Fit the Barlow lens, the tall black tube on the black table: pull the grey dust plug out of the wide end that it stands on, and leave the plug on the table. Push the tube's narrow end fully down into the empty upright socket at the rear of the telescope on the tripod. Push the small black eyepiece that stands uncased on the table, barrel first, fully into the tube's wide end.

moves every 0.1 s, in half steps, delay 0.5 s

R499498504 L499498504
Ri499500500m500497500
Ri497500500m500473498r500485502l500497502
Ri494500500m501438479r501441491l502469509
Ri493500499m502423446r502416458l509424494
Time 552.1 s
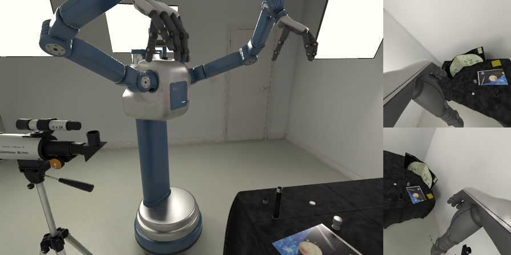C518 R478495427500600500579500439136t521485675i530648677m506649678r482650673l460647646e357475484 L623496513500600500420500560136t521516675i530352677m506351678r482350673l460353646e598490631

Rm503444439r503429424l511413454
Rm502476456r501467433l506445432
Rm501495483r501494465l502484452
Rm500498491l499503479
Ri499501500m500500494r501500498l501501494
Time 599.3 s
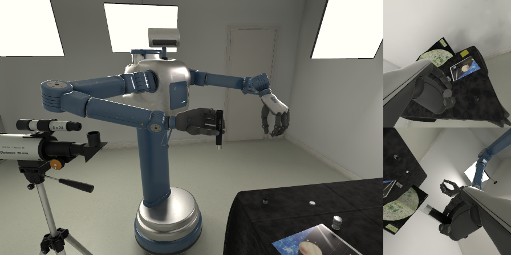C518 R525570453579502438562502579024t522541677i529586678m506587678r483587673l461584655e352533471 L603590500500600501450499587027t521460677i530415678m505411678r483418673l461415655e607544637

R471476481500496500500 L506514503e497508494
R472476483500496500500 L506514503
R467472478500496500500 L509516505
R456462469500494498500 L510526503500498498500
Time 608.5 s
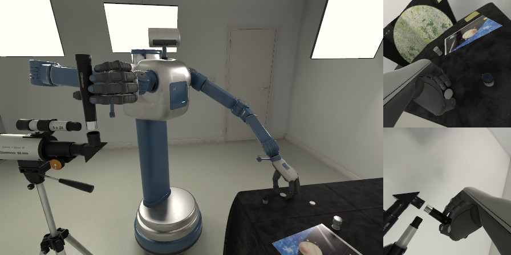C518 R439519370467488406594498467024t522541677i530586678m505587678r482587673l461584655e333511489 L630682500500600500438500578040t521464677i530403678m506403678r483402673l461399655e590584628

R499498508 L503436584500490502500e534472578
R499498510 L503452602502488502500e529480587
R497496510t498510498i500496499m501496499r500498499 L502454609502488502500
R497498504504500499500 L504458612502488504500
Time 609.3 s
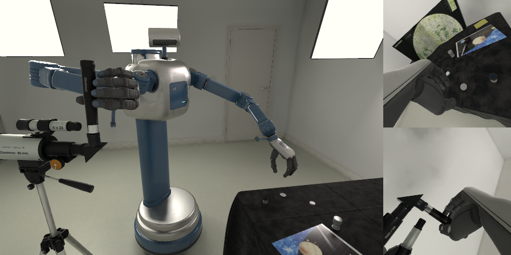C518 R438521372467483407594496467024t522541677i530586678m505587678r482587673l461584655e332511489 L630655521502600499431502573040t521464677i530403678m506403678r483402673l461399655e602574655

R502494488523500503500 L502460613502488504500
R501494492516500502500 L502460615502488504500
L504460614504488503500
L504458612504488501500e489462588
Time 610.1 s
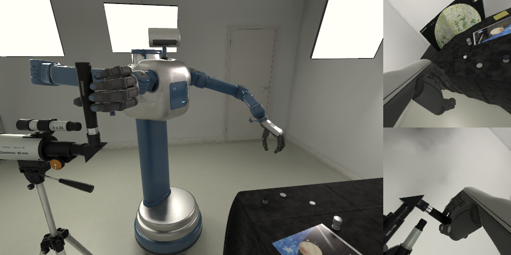C518 R439521368466500406594505466024t522541677i530586678m506587678r482587673l461584655e334509488 L631639565501600499420502559040t521464677i530403678m506403678r483402673l461399655e603564697

L504458614502486502500
L502460613502488502500
L502460613502488502500
L504458612502488502500
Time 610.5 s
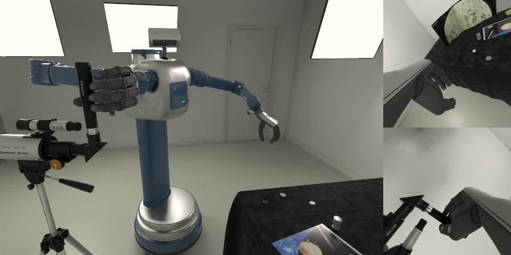C518 R439521368466500406594505466024t522541677i530586678m506587678r482587673l461584655e334510488 L631631587501600499415501552040t521464677i530403678m506403678r483402673l461399655e599555716

L504458614500486502500
L502458615500486502500
L502458615502488502500
L504458612502488502500
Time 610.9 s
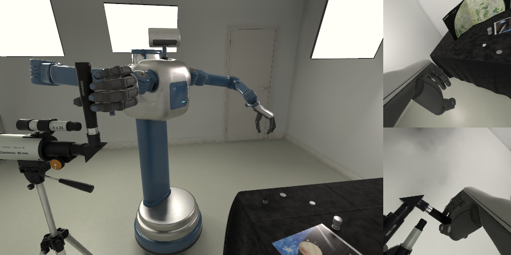C518 R439521368466500406594505466024t522541677i530586678m506587678r482587673l461584655e334510488 L632622609501600499410501544040t521464677i530403678m506403678r483402673l461399655e590546735

L502460613502488502500
L502460613500486502500
L502458611500486500500e421454558
L502458611500488500500
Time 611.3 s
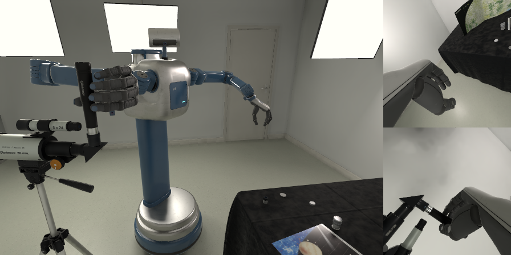C518 R439521368466500406594505466024t522541677i530586678m506587678r482587673l461584655e334510488 L633614631501600499407501536040t521464677i530403678m506403678r483402673l461399655e577535752

L502458611502488502500
L504458610502488502500
L504458608500486502500
L503462600500488500500
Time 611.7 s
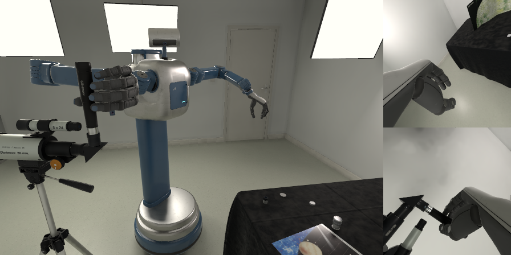C518 R439521368466500406594505466024t522541677i530586678m506587678r482587673l461584655e334510488 L633606654501600499404501527040t521464677i530403678m506403678r483402673l461399655e561524766

Rt499510497m500496498 L501466591500490500500e434476522
L500474566500492500500e452486516
L500482544e473496507
L501492522502498500500e492494501
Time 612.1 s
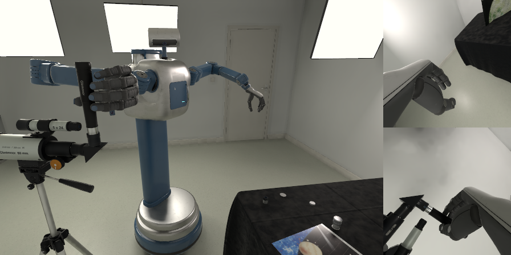C518 R439521368466500406594505466024t522541677i530586678m506587678r482587673l461584655e334510488 L634597676500600499402500519040t521464677i530403678m506403678r483402673l461399655e543515775

Le500496500
hold
L498498500
hold
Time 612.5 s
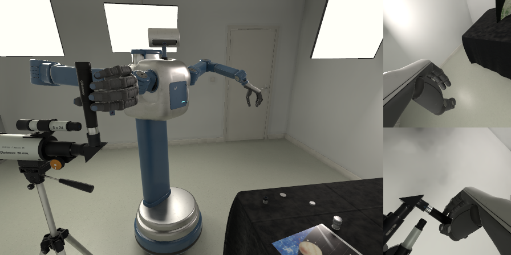C518 R439521369466500406594505466024t522541677i530586678m506587678r482587673l461584655e334510488 L634592690500600499401500513040t521464677i530403678m506403678r483402673l461399655e531511779

hold
hold
R496498501 L498500500
hold
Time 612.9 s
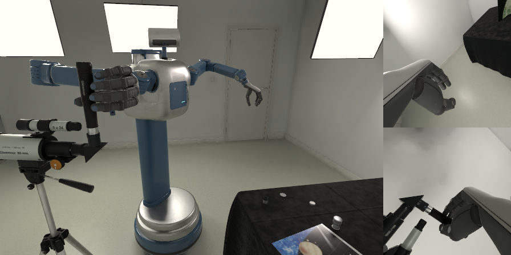C518 R439521368466500406594505466024t522541676i530586678m506587678r482587673l461584655e335510487 L634592691500600500401500513040t521464677i530403678m506403678r483402673l461399655e531510779

L496500501
hold
hold
hold
R498502502
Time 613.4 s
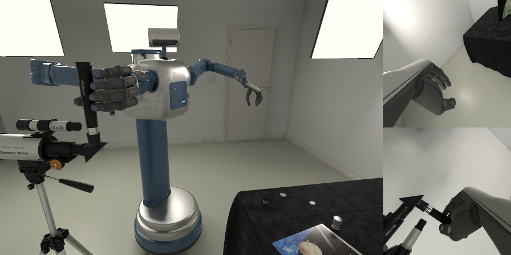C518 R439521368466500406594505466024t522541676i530586678m506587678r482587673l461584655e334510488 L634592691500600500401500513040t521464677i530403678m506403678r483402673l461399655e531510779

R498506502
R498508502
R498508502
R498508502
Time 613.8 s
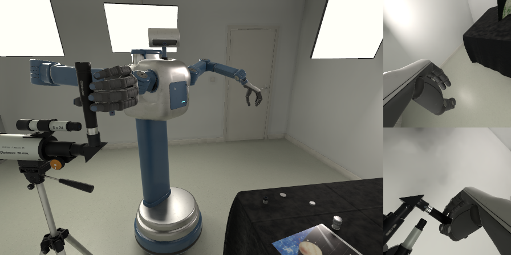C518 R439521368466500406594505466024t522541676i530586678m506587678r482587673l461584655e334510488 L634592691500600500401500513040t521464677i530403678m506403678r483402673l461399655e531510779

R498510502
R496510502
R496508502
R498506502
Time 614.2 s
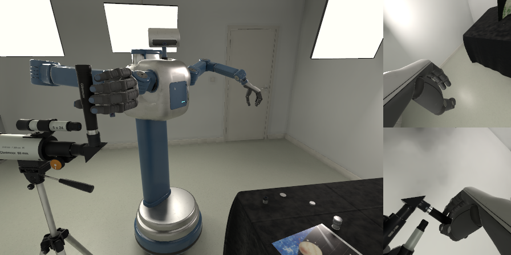C518 R439523368466500406594505466024t522541676i530586678m506587678r482587673l461584655e334510488 L634592691500600500401500513040t521464677i530403678m506403678r483402673l461399655e531510779

R498506502
R498498502
Rt502510498r500499500
hold
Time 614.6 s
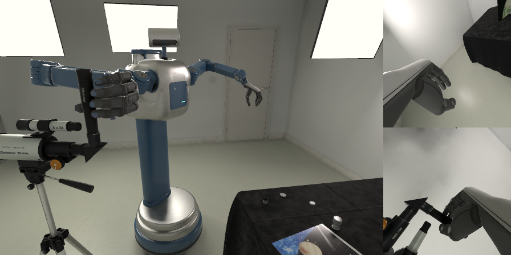C518 R439525368466500406594505466024t522541676i530586678m506587678r482587673l461584655e334510488 L634592691500600500401500513040t521464677i530403678m506403678r483402673l461399655e531510779

hold
hold
hold
hold
